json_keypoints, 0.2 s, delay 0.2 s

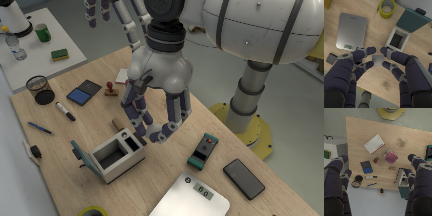R 728 0 262, 0 0 -100, -34 94 0, 202, tips 29 -117 235, 29 116 235, -29 116 235, -29 -116 235. L 763 337 175, 25 19 -95, 61 -80 -1, 12, tips 29 19 232, 29 -18 232, -29 -28 236, -29 29 235. Camera 897 695 742, -26 -57 -78, -90 43 -1
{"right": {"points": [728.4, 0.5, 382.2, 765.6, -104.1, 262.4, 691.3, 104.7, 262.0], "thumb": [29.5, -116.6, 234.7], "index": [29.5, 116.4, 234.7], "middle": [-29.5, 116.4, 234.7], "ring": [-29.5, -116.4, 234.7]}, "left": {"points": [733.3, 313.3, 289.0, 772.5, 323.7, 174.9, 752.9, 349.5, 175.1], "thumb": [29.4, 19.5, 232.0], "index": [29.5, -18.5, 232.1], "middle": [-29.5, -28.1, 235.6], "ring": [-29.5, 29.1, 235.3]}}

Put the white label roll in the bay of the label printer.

{"right": {"points": [728.7, 0.3, 382.0, 765.9, -104.1, 262.0, 691.5, 104.7, 262.0]}, "left": {"points": [810.7, 304.4, 291.5, 851.9, 309.3, 178.4, 845.0, 328.1, 178.5], "thumb": [29.4, 2.4, 224.3], "index": [29.5, 5.8, 220.2], "middle": [-29.5, 9.0, 218.6], "ring": [-29.5, -8.0, 219.3]}}
